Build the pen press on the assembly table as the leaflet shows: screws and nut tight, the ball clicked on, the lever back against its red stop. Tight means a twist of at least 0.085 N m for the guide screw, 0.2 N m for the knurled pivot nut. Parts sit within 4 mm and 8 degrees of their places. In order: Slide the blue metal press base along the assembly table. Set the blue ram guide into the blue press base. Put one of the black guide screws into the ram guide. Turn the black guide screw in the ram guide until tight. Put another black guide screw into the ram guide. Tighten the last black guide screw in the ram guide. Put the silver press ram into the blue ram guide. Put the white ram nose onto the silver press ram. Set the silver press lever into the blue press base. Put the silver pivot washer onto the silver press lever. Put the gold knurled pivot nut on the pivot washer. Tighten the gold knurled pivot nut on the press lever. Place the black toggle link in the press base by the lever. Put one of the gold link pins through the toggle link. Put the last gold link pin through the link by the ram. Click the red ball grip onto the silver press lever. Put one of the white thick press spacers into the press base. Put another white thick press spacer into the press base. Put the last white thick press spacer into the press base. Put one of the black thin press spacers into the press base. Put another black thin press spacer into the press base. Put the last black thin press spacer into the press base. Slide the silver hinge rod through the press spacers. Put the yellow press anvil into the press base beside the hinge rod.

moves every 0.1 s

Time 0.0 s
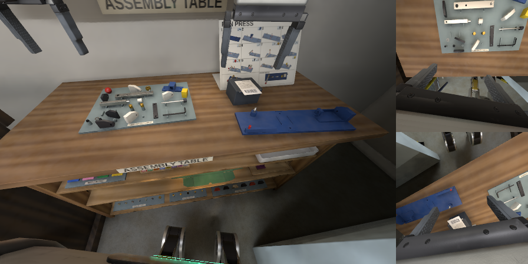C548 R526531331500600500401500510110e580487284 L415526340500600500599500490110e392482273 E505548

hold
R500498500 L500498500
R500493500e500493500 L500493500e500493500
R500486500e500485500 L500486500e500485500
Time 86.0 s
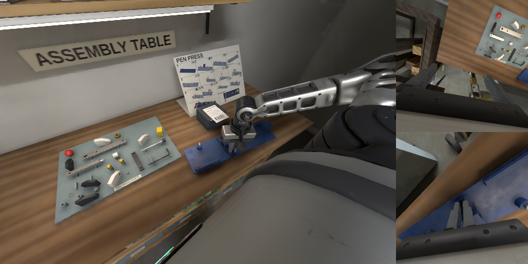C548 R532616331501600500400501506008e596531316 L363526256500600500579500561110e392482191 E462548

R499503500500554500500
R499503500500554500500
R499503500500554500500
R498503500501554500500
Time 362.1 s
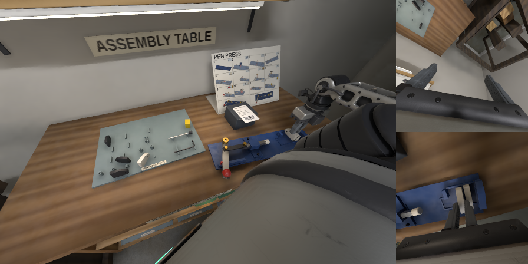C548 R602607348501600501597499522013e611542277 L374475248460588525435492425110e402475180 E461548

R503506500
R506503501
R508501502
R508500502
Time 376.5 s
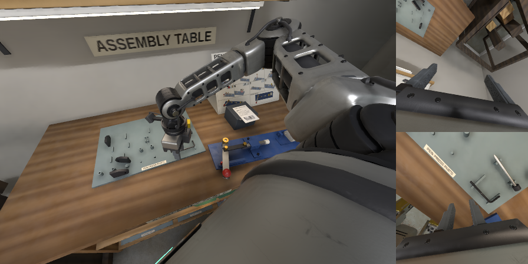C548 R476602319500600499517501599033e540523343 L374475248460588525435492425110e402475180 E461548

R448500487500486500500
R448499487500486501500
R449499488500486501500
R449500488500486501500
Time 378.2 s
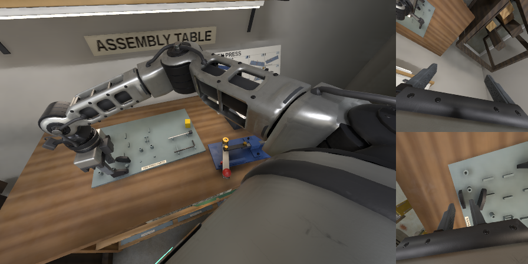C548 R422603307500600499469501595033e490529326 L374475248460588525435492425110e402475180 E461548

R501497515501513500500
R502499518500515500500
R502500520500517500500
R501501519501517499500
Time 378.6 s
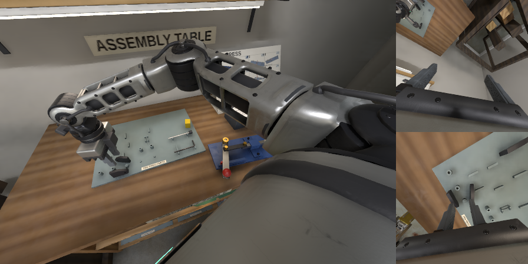C548 R423602314500600499491501600033e492528328 L374475248460588525435492425110e402475180 E461548

R501503517501515499500
R501504514500512500500
R501503508500507500500
hold
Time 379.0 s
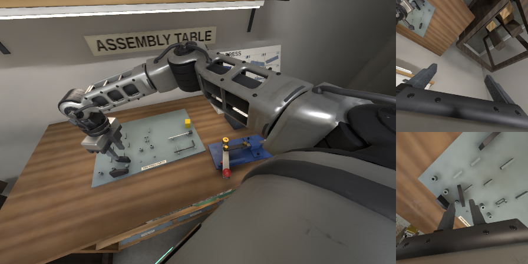C548 R424603320500600500509500600033e493529328 L374475248460588525435492425110e402475180 E461548

hold
R500500500
R500502500
R500508500500499501500
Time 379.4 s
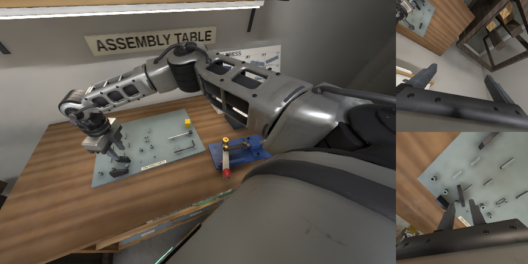C548 R424604320500600500509500600033e492530328 L374475248460588525435492425110e402475180 E461548

R500514500500498501500
R500514500
R500511500
R500507500
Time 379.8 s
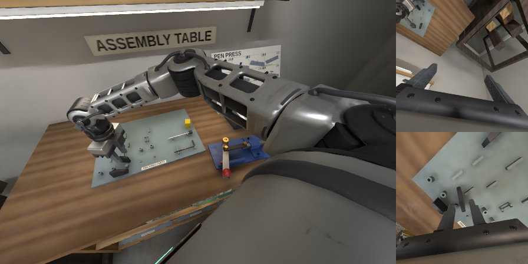C548 R424609320500600500507500600033e492533328 L374475248460588525435492425110e402475180 E461548

R500504500
R500502500
hold
R500500500500500500467
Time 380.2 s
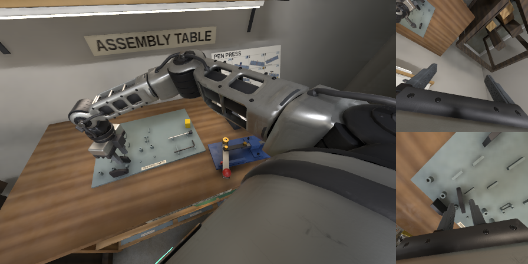C548 R424610320500600500507500600033e492533328 L374475248460588525435492425110e402475180 E461548

hold
hold
hold
R500498500
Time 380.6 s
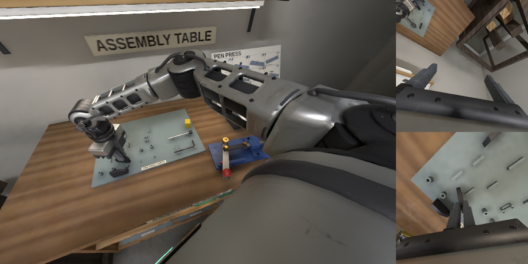C548 R424610320500600500507500600008e492533328 L374475248460588525435492425110e402475180 E461548

R500489500
R501478500
R504468501500501500500e505478504
R511464502500502500500
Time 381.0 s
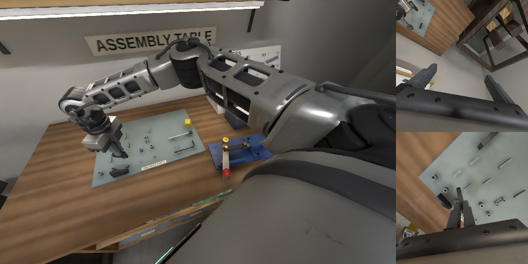C548 R425600320499600500508500600008e494528329 L374475248460588525435492425110e402475180 E461548

R528475504500506500500
R544489507500509499500
R551497509500510499500
R552500509499511500500
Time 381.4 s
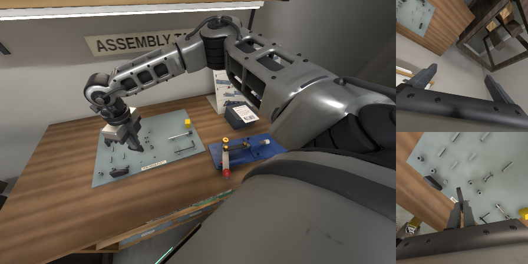C548 R444595323499600501521499598008e509521337 L374475248460588525435492425110e402475180 E461548

R552501509499511500500
R552500509500511499500
R552500508500511499500
R553501508500511499500
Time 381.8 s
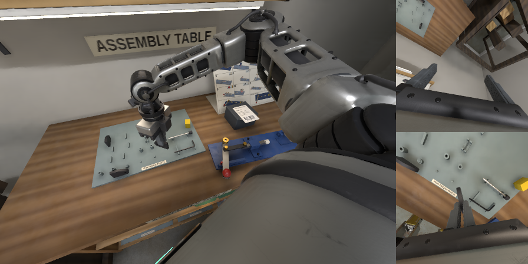C548 R467595327499600501537500593008e532519343 L374475248460588525435492425110e402475180 E461548

R552501509500511499500e552497500
R552500509500511499500e553499496
R552500509500511499500e556503492
R552501508500511499500e556505487
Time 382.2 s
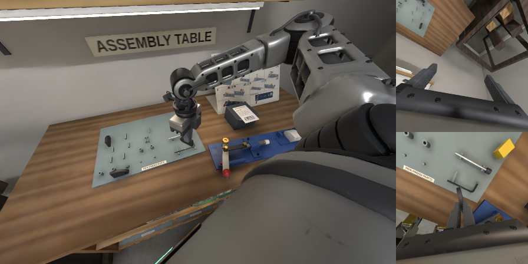C548 R490595330500600501553500585008e556520341 L374476248460588525435492425110e402475180 E461548

R552501508500511499500e557507481
R551500509500511500500e557511475
R551499509500510500500e555513470
R552500508500510499500
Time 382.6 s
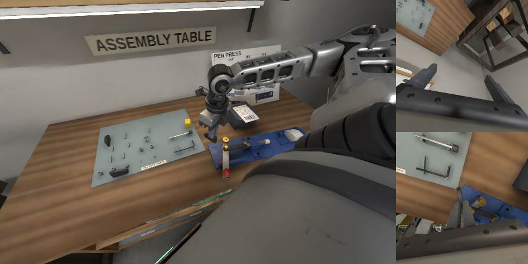C548 R513594334499600501566500575008e581524329 L375475248460588525435492425110e402475180 E461548

R552501508500511499500
R552500509500511499500
R552500509500511499500
R552500509500511499500
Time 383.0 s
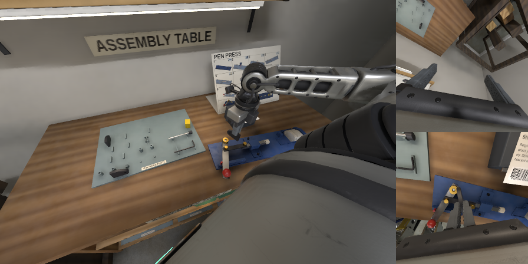C548 R536595337500600501578500563008e600533310 L374475248460588525435492425110e402475180 E461548

R552500509500510499500
R552500509500510499500e518516457
R552500509500511499500e513514461
R552500509500511500500e509511465
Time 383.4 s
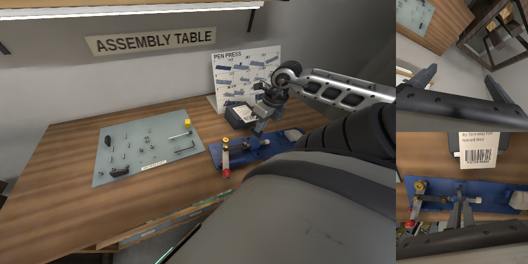C548 R559595341500600501587500549008e608540290 L374475248460588525435492425110e402475180 E461548

R552500508500511500500e506505471
R551500508500511499500e504505476
R551500509500511499500e502504483
R551500509500511500500e502502485
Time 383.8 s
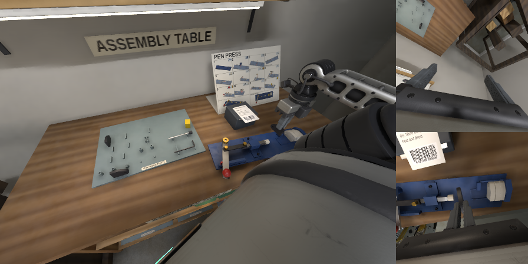C548 R582595344500600500594500534008e610543279 L374475248460588525435492425110e402475180 E461548

R551500508500510499500e501500491
R547502508500509499500e501499494
R530510505501506499500e500501497
R513517502501503499500e499504500
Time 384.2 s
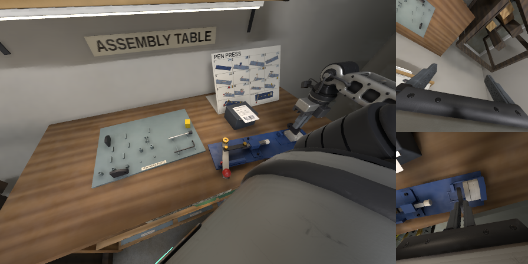C548 R599598347501600500597499523008e610543276 L374475248460588525435492425110e402475180 E461548

R503513501e500501499
Re500500501
hold
hold
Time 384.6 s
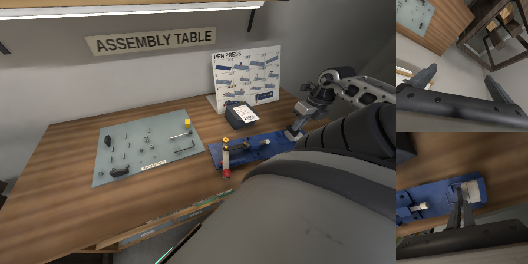C548 R599600347501600501597499523008e610543275 L374475248460588525435492425110e402475180 E461548

R499501502
R499504502
R499509501499501500500
R500514501
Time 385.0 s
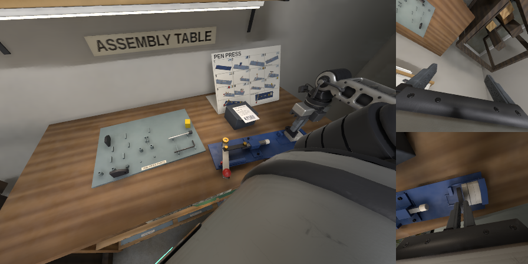C548 R599603347501600500598499522008e610543276 L374475248460588525435492425110e402475180 E461548

R500515501
R500512500
R500509499
R500507500e499505499
